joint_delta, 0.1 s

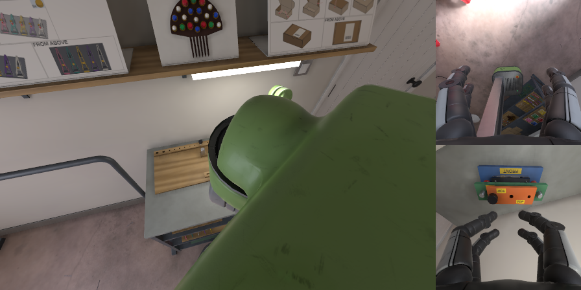R joints 84 18 31 68 145 121 31, 166 -765 1038, 15 -31 -94, 90 43 0, 35, tips 18 -26 147, 18 25 146, -18 25 146, -18 -25 147. L joints 95 -28 89 55 66 -155 146, 46 569 1060, 0 0 -100, 100 -9 0, 126, tips 18 74 147, 18 -74 147, -18 -74 147, -18 74 147. Torso joints 826. Base. Head -60 52. Camera 67 -67 1666, 31 -54 -78, -87 -50 0

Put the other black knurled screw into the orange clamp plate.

R450439541551460555489501t500500500i500500500m500499500r500501499 L500500501499500500500500 B500500500 E499500
